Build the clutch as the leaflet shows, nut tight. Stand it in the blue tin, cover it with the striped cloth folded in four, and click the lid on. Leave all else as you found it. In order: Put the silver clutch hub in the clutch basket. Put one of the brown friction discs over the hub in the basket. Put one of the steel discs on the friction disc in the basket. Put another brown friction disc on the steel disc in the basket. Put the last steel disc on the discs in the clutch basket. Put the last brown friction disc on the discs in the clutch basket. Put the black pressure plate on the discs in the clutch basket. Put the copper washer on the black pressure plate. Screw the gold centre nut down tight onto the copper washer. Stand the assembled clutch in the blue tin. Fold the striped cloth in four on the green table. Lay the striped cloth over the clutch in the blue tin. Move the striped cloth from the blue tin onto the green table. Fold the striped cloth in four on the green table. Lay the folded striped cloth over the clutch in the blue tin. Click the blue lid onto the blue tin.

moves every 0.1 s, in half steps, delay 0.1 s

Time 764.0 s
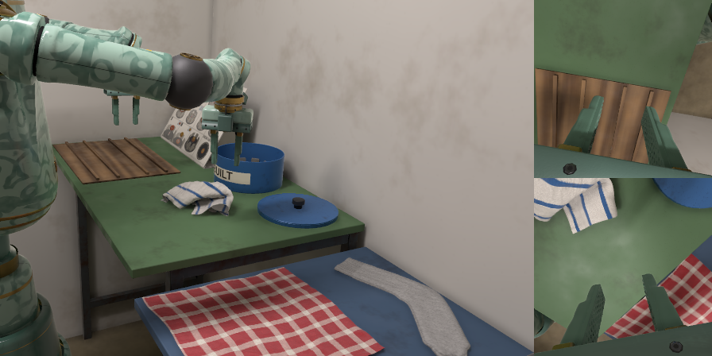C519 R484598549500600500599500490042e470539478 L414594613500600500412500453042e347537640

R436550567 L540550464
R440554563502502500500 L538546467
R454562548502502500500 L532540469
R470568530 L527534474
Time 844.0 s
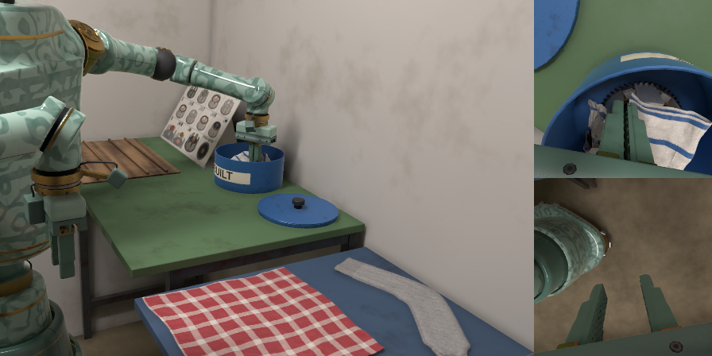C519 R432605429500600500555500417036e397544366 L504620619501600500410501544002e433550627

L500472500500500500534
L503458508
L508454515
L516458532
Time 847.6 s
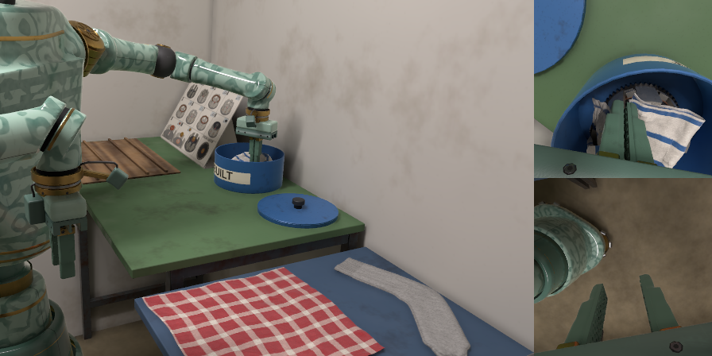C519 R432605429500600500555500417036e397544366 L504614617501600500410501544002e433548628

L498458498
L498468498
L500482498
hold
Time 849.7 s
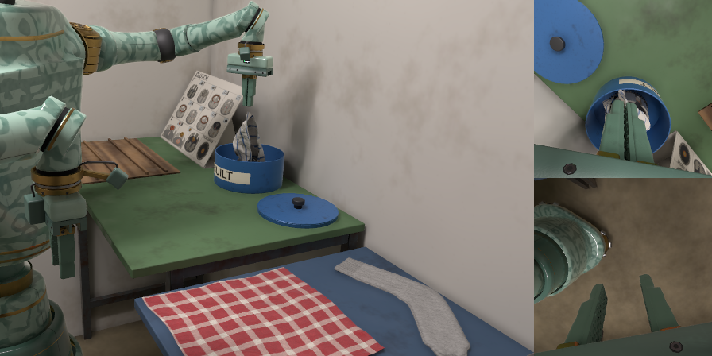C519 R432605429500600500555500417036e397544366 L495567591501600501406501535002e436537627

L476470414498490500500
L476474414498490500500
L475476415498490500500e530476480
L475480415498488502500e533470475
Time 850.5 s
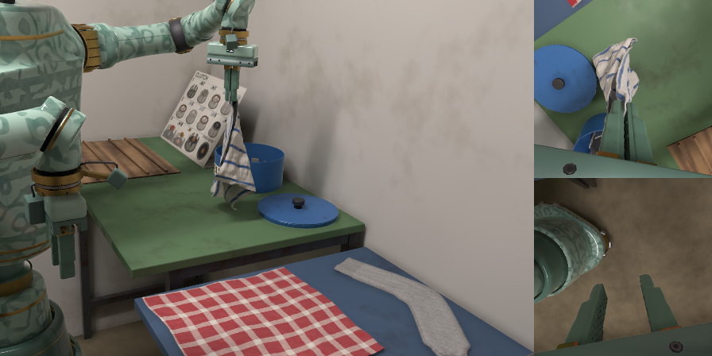C519 R432605429500600500555500417036e397544366 L486560558501600501402501521002e450529617

L477496420498488500500
L477498420500488500500
L478500422500488500500
L478508426498488500500
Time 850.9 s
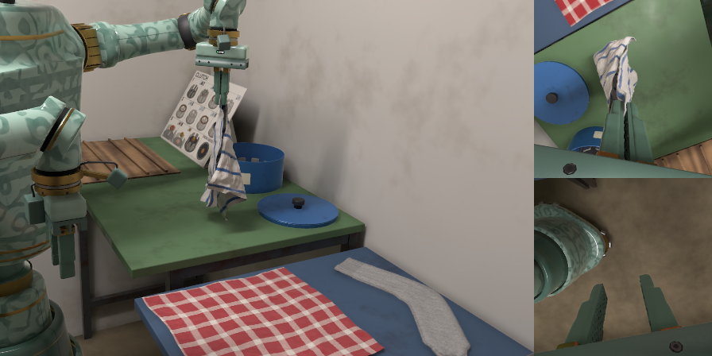C519 R432605429500600500555500417036e397544366 L481560540501600501401501512002e458525607

L477520434498490500500
L478534457498492500500
L479542477498494500500
L481548494500494500500
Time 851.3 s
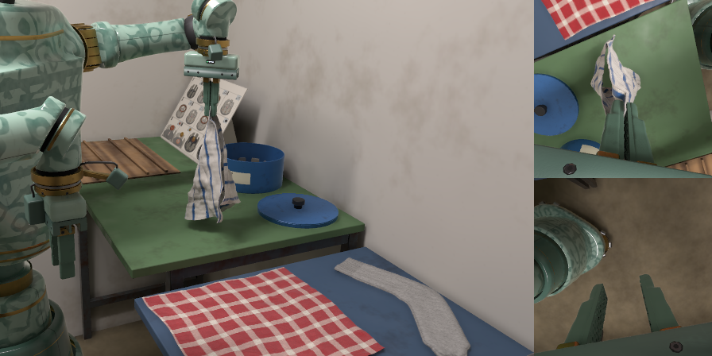C519 R432605429500600500555500417036e397544366 L477566532501600500400501507002e462527601

L484550502500496500500
L489542506
L493532505
L494516503
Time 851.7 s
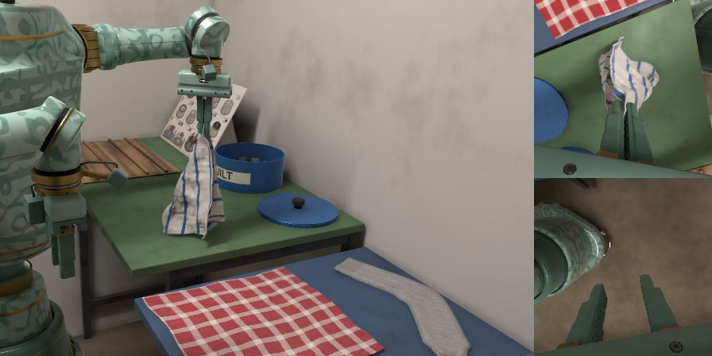C519 R432605429500600500555500417036e397544366 L474576532501600500400501505002e462532603

hold
hold
L500500500
L500500500500498500500
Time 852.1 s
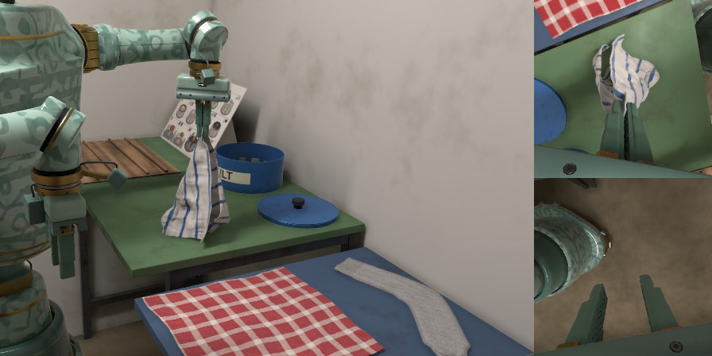C519 R432605429500600500555500417036e397544366 L474576532501600500400501505002e462532603

hold
hold
hold
hold
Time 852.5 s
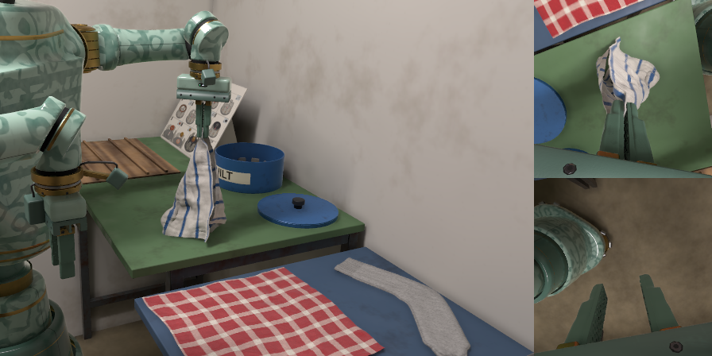C519 R432605429500600500555500417036e397544366 L474576532501600500400501505002e462532603

B500500506
B499500518
B498500533
B497500547
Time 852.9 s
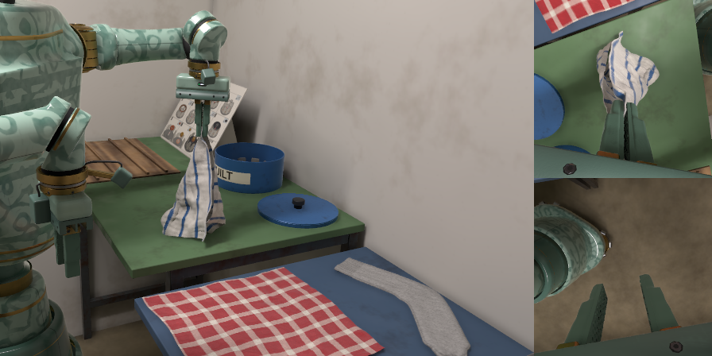C519 R436605432500600500559500419036e403544368 L472576537501600500400501500002e457532607

B497500558
B497500567
B496500574
B496501577
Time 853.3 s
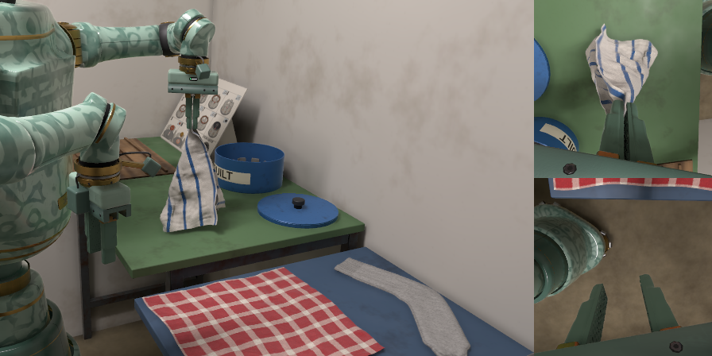C519 R446605445500600500573500432036e426544376 L463576556501600500402501481002e434532622

B496501577
B496500573
B496500568
B497500559
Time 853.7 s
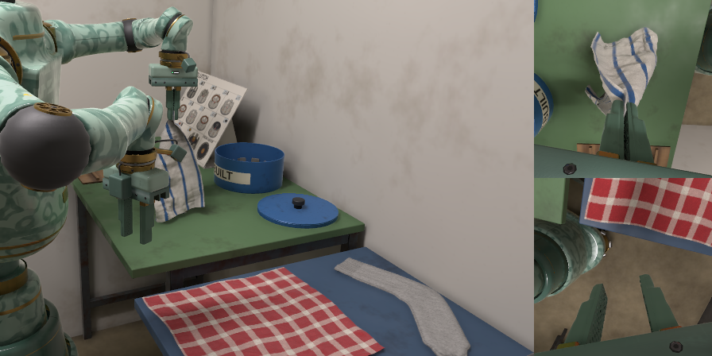C519 R455605463500600500586500449036e450544392 L448576575501600500408501461002e406532633

B498500548
B498500535
B499500521
hold
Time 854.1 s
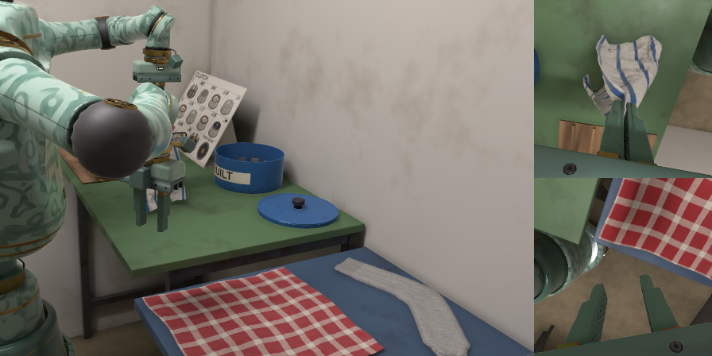C519 R458605473500600500591500458036e461544401 L438576583501600500413501451002e391532637

L500498500
hold
hold
hold
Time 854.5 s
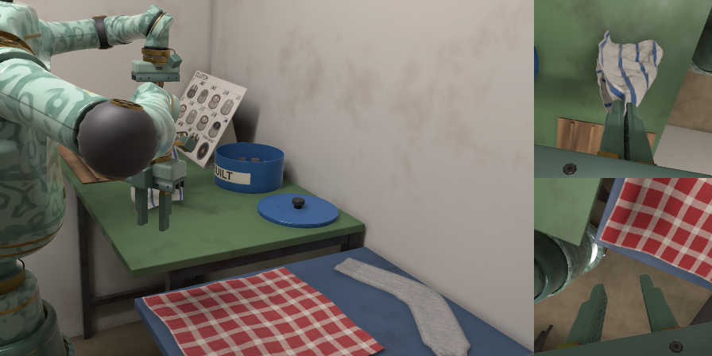C519 R458605473500600500591500459036e461544401 L438576583501600500413501451002e391532637

hold
hold
hold
hold
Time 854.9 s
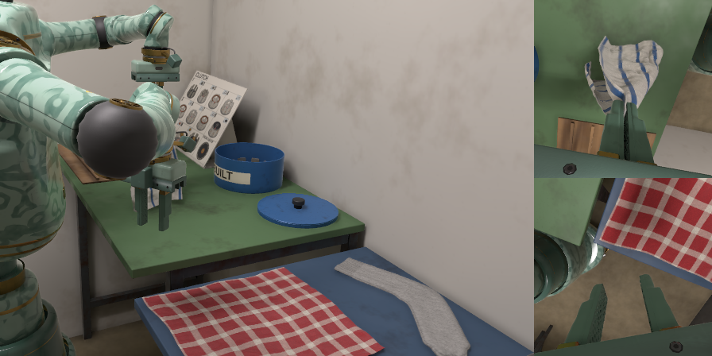C519 R458605473500600500591500459036e461544401 L438576583501600500413501451002e391532637

hold
hold
hold
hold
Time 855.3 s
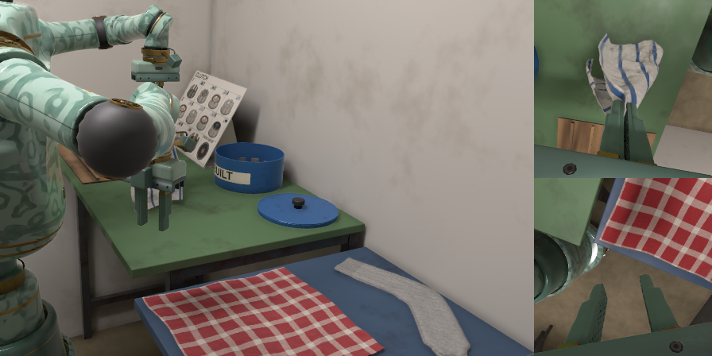C519 R458605473500600500591500459036e461544401 L438576583501600500413501451002e391532637

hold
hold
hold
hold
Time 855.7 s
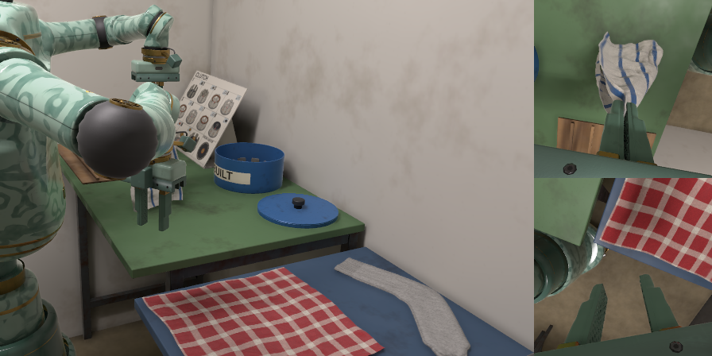C519 R458605473500600500591500459036e461544401 L438576583501600500413501451002e391532637

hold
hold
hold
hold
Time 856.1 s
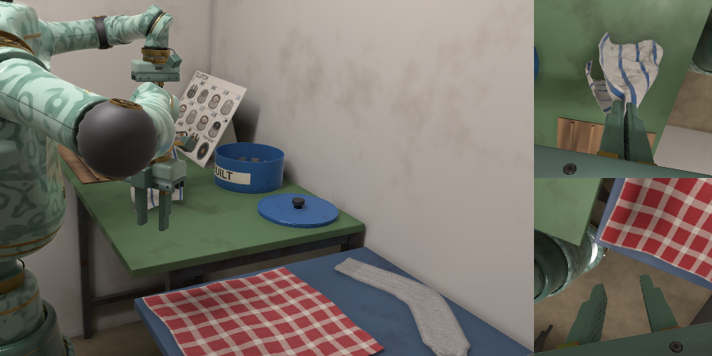C519 R458605473500600500591500459036e461544401 L438576583501600500413501451002e391532637

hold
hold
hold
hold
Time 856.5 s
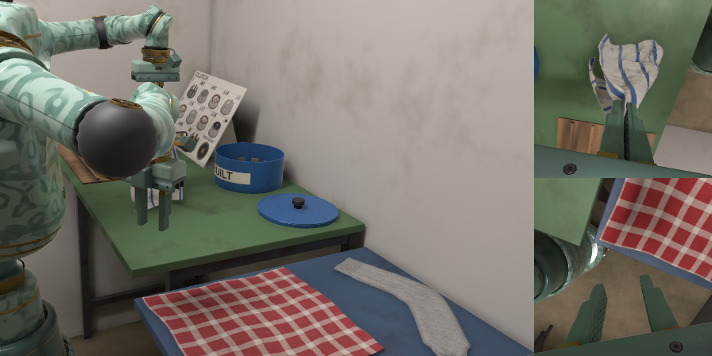C519 R458605473500600500591500459036e461544401 L438576583501600500413501451002e391532637

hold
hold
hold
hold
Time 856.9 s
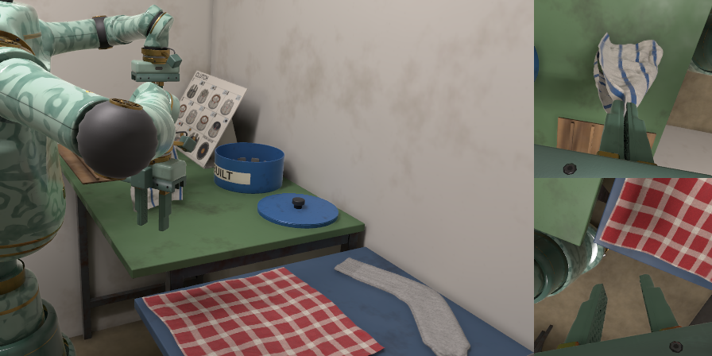C519 R458605473500600500591500459036e461544401 L438576583501600500413501451002e391532637

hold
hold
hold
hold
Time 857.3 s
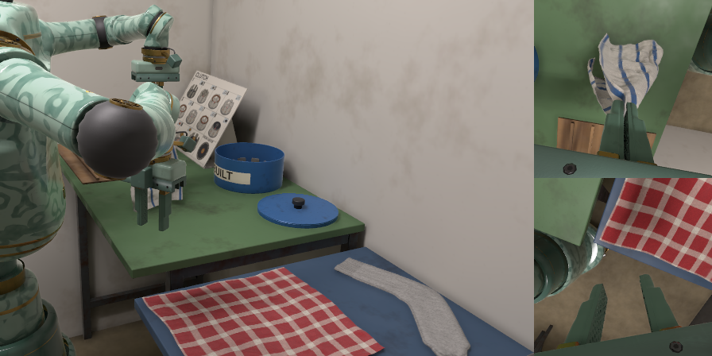C519 R458605473500600500591500459036e461544401 L438576583501600500413501451002e391532637

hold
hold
R502498512500496500500 L495506507
R503496526500490500500 L492516517
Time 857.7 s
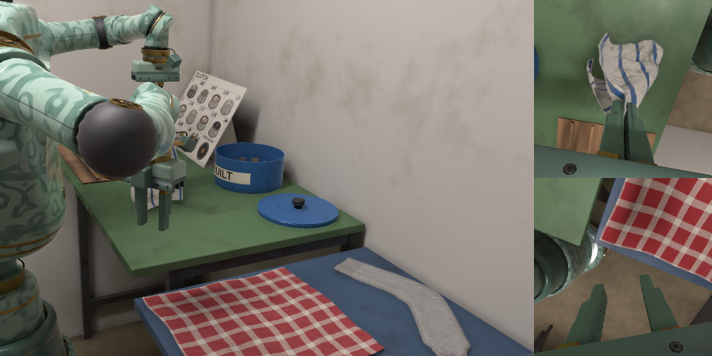C519 R458605474500600500591500459036e462544402 L438576584501600501413501451002e390533637

R509492551500480500500 L488528530
R512492575500472500509 L485534536
R513492595500466500500 L483538539
R512496605500464500500 L485540536
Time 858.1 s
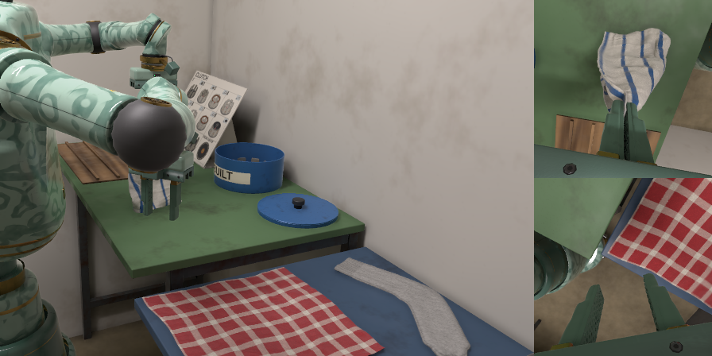C519 R461604488500600500597500477045e472545417 L436583590500600500413500451002e383538640

R509502610502466500500 L484542534
R505508612502468500500 L486544532
R499514613502470500500 L488546530
R497518611502472500500 L490548528
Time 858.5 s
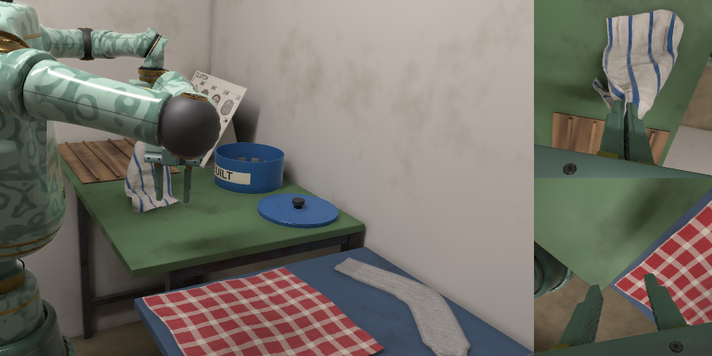C519 R463605511499600500600501500045e479548441 L433592597500600500413500451002e375543641

R497520611502474498500e498530609 L489548526
R499520611502474498500 L489548524
R499522611502474500500 L489550522
R496522609502474500500 L491548521
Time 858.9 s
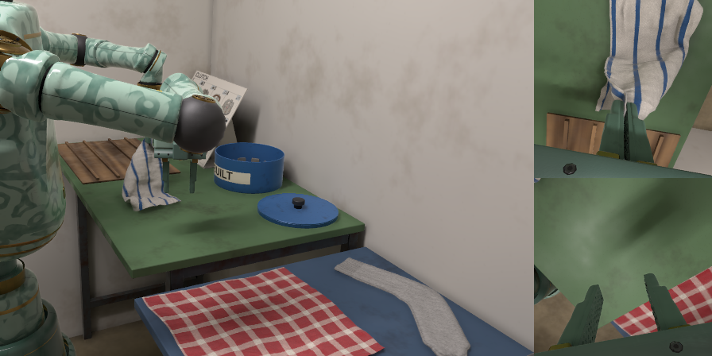C519 R463610537499600499598501521045e477553464 L431604603500600500413500451002e370547642

R498518605502476500500 L494540517
R499516595502478500500 L494528513
R499512569502484498500 L497514506
R500508542502490498500
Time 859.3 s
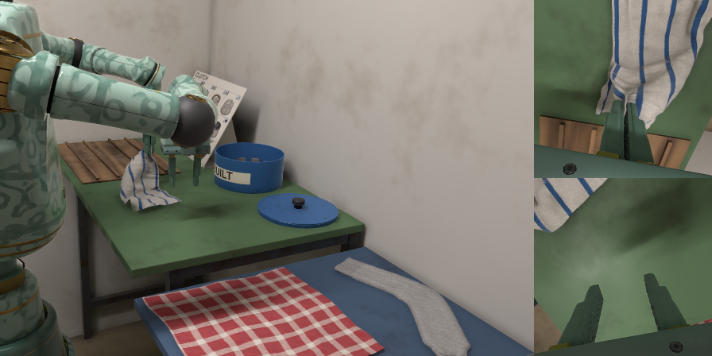C519 R462613554499600499594501534045e471556483 L430610606501600500413501451002e367550642

R500504518 L500498498
R501502504502498500500
hold
hold
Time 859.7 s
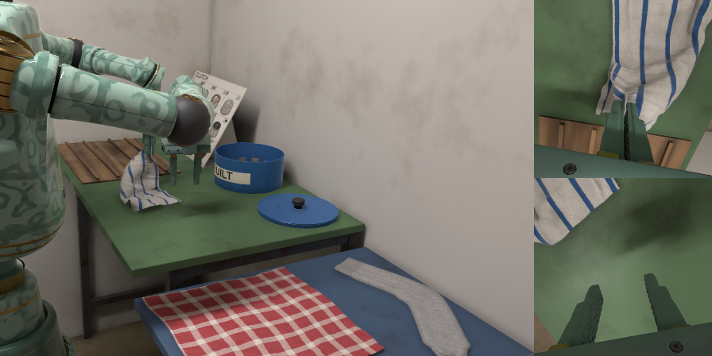C519 R462614556500600500593500537045e470557485 L430609605501600500413501451002e367550642

L506508503
L513516508
L522528511
L526536515
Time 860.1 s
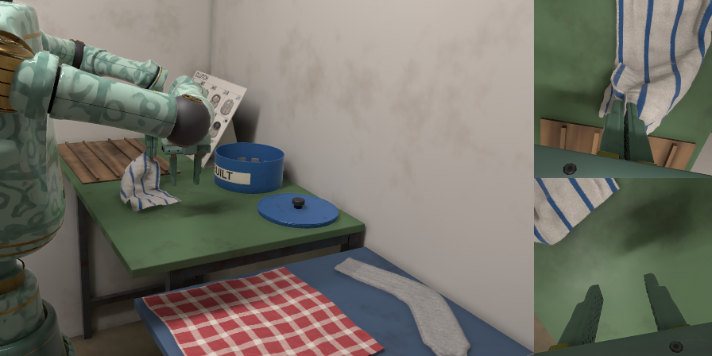C519 R462614556500600500593500537045e470557485 L433613607500600500413500451002e369551641

L524532513
L517522510
L509510505
hold
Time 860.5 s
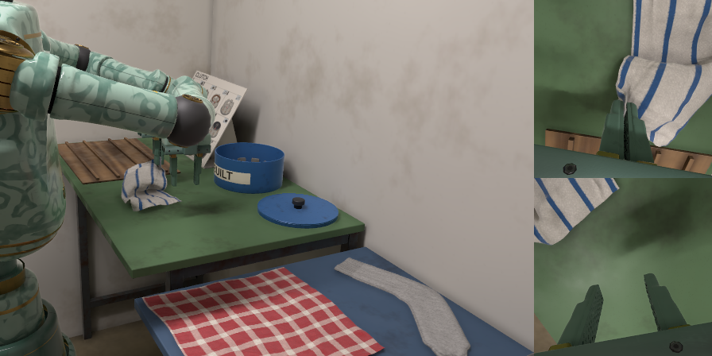C519 R462614556500600500593500537045e470557485 L437618609500600500413500451002e372554640

hold
hold
hold
B500504509
B499510525
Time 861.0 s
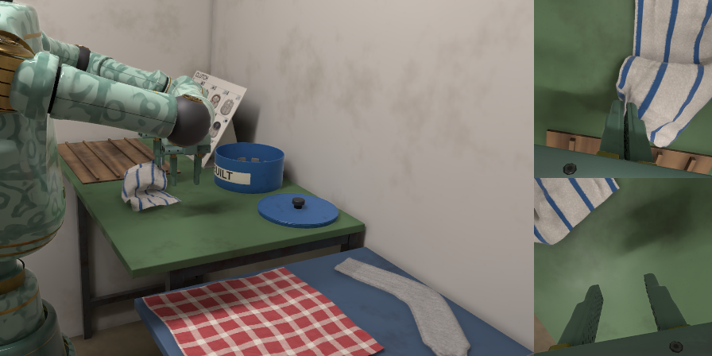C519 R462614557500600500593500537045e470557486 L436618610500600500413501450002e370554641

B498516539
L497502504 B498518543
B499515534
B500507517
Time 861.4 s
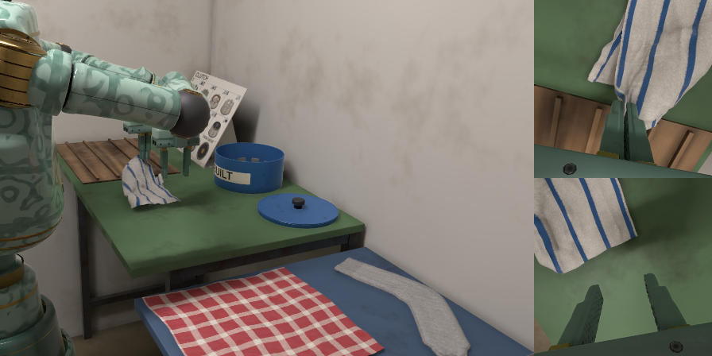C519 R452614574500600499588500547045e468557503 L420618624501600500419501441002e352554646

hold
hold
hold
hold
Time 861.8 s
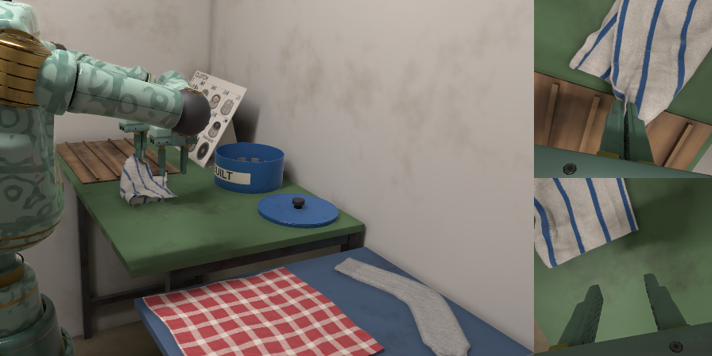C519 R452614574500600500588500548045e468557504 L420618623501600500420501441002e352554646

hold
hold
R500500500500500500485
R501506504500496500500
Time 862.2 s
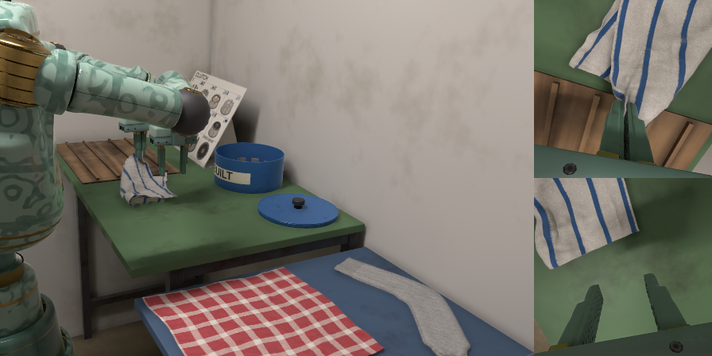C519 R452614574500600500588500548044e468557504 L420618623501600500420501441002e351554646

R501514510500490500500
R504522518500484500500
R505526524502482500500
R503530524502480500500
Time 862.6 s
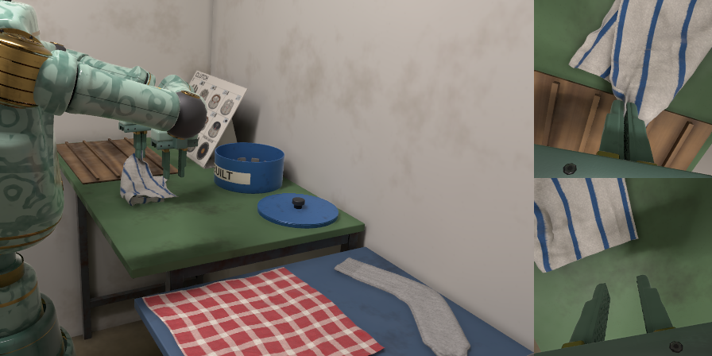C519 R453619578500600500582500557030e465560507 L420618624501600500420501441002e351554646

R503530524502480500500
R505524520500482500500
R504516514500488498500
R501508506502494498500
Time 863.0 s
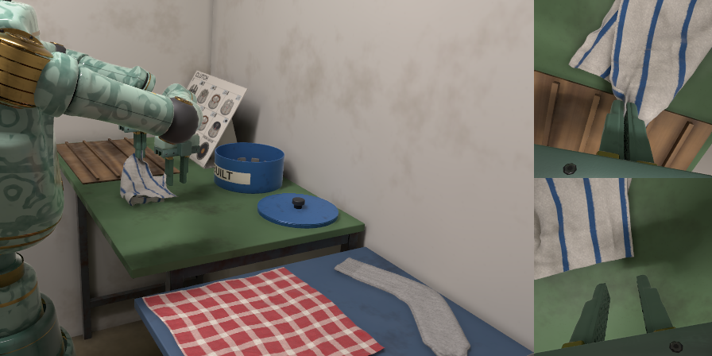C519 R454623582500600499575501566030e461563510 L420618624501600500420501441002e351554646

R498504502502498500500
R500500500
hold
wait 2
R497504506500504500500
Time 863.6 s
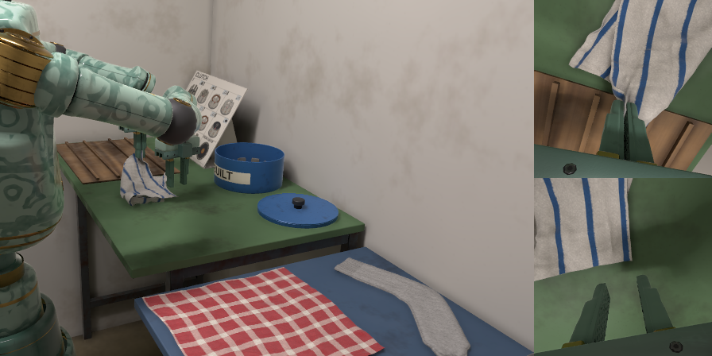C519 R454624582500600500575500567030e461564510 L420618624501600500420501441002e351554646

R492512517498508502500
R486524530496514503500
R481534539496518503500
R484542530498516502500
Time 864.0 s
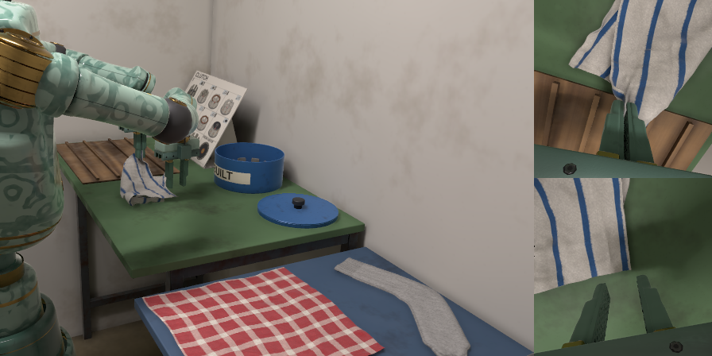C519 R452627586498600498579502561030e454565517 L420618624501600500420501441002e351554646

R488544518500510502500
R495536509
R498524502500502500495
R498510498
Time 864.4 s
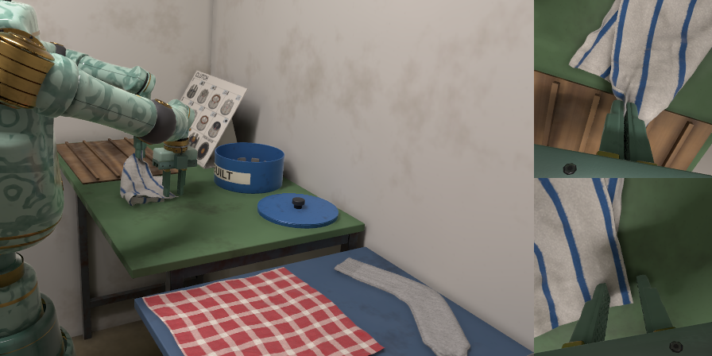C519 R450636590497600498583504556029e448567521 L420618624501600500420501441002e351554646

R494502497500500500490
R493502495500500502500
R493502495498500502493
R493502493498500502500
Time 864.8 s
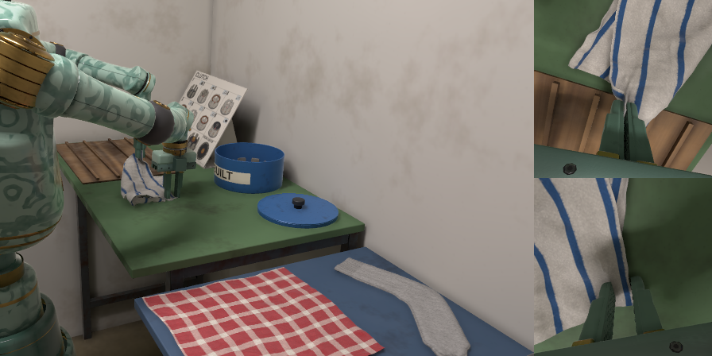C519 R449636590496600497583505556012e448568520 L420618624501600500420501441002e351554646

R493502493496500503494
R493502493497500504494
R493502495497500506500
R495502495497500504500
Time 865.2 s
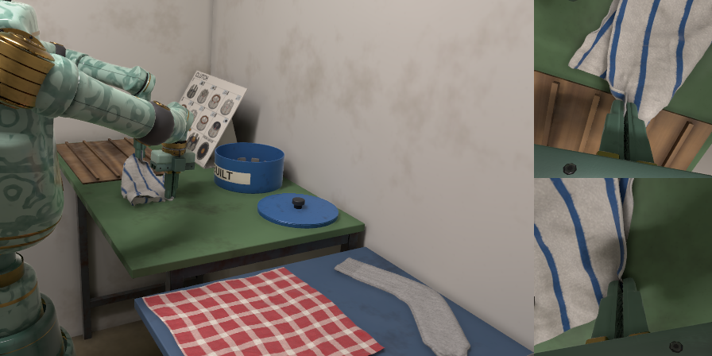C519 R448636589493600496583508556004e448568520 L420618624501600500420501441002e351554646

R496502497
hold
hold
R504498501500500500510
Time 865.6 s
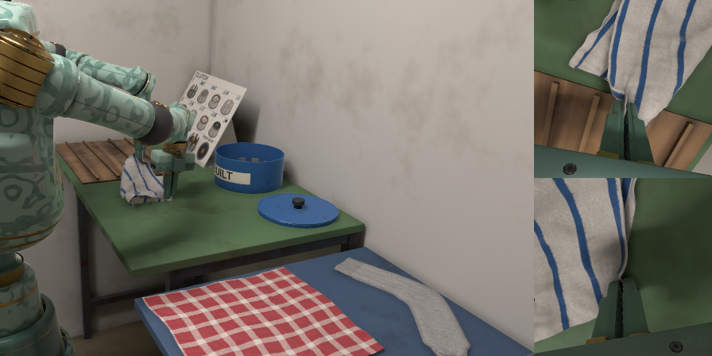C519 R448636588492600495583510555004e448568521 L420618624501600500420501441002e351554646

R506496503
hold
R500498500500500500493
R497498496500500500493
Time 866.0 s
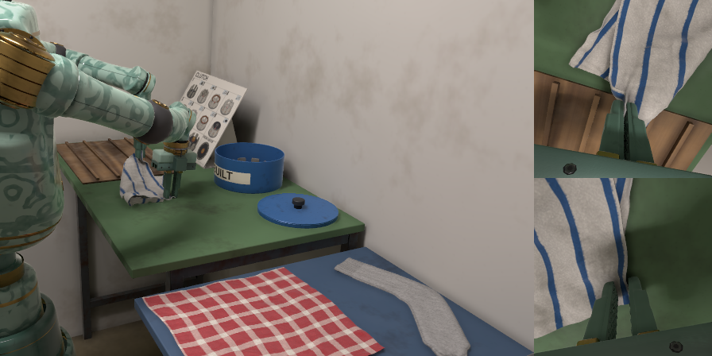C519 R448636589492600495583510555009e447567521 L420618624501600500420501441002e351554646

R493498495500500500495
R493500495
hold
hold
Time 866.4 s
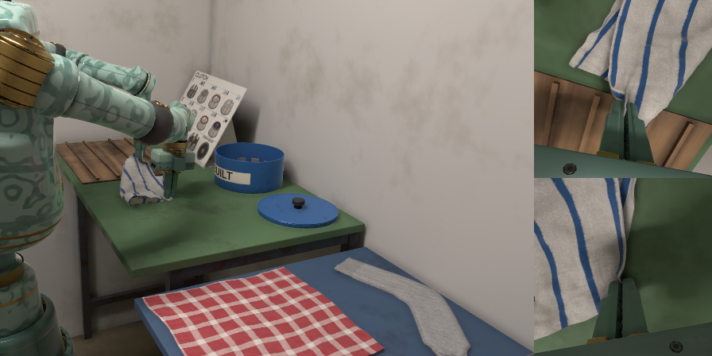C519 R447636588492600495583510555003e448568520 L420618624501600500420501441002e351554646

hold
R503486492 L501490496
R506472483 L505478489500502500500
R512450470502502498500 L510460483
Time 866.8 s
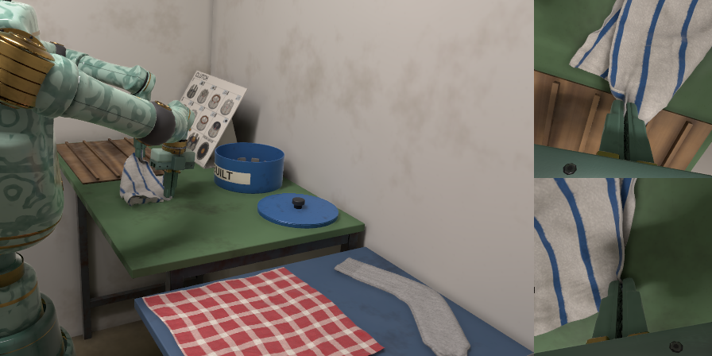C519 R448633587492600495583509555003e451567518 L421616623501600500419501441002e352553646

R515432460502504498500 L513448476500504500500
R518420453502504498500 L515440474500504500500
R518416451500502498500 L516440472500504500500
R517416449500502498500 L516440470500504500500
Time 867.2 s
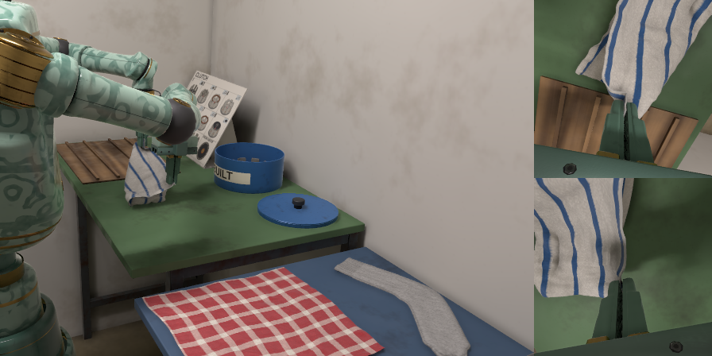C519 R451618578494600497584506554003e464562508 L423605618501600500418501443002e356549647

R517420447500504498500 L516442468500506502500
R519422443502504498500 L515442464500506502500
R520424441501502496500 L517444463500504500500
R522426439499502496500 L519448459500504500500
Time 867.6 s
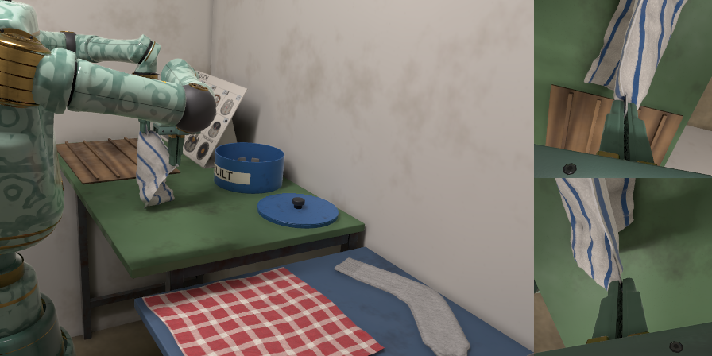C519 R455602567497600499585503552003e473551498 L427593611501600501416501446002e364544647

R522428435500504498500 L519450457500504500500
R523430432500504498500 L520454455500504500500
R523434430500504498500 L522456453500504500500
R523438430499502496500 L522456451500504500500
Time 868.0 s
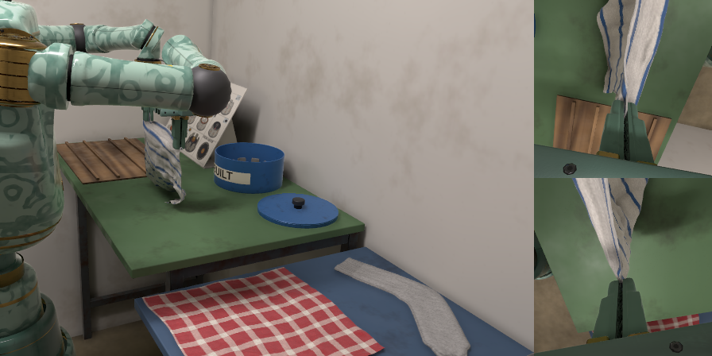C519 R459587553498600500587501550003e480540485 L431583601501600500414501449002e373538644

R525440430 L519454449500504500500
R525444432 L519452447
R524450438498502500500 L517454447
R520462451 L515464460
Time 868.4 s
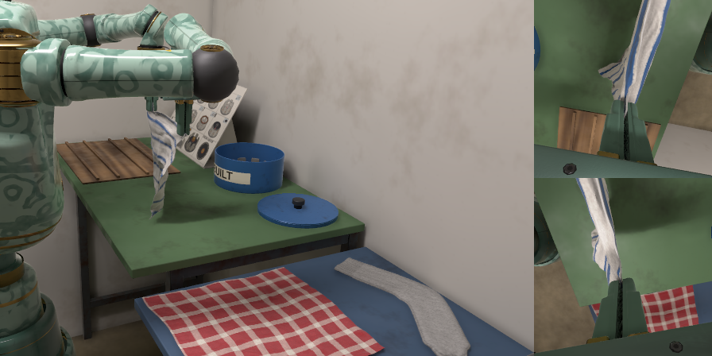C519 R464575539499600501587500549003e483532471 L436572588501600500413501450002e383530640

R514474466498500498500 L509476475
R508486483 L503488492
hold
L499500504502500502500
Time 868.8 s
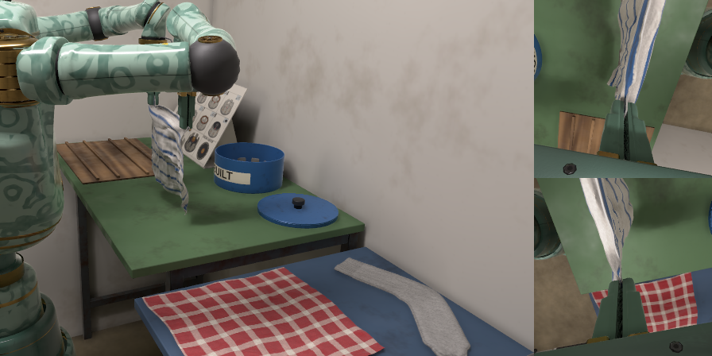C519 R464573536499600501587500549003e483529467 L436570585501600500413501450002e387527638

hold
hold
hold
hold
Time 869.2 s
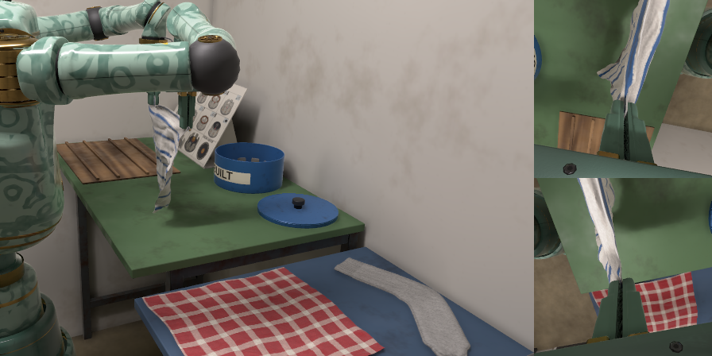C519 R465573536499600501587500549003e483529467 L437570585501600500413500451002e387527638

hold
hold
hold
hold
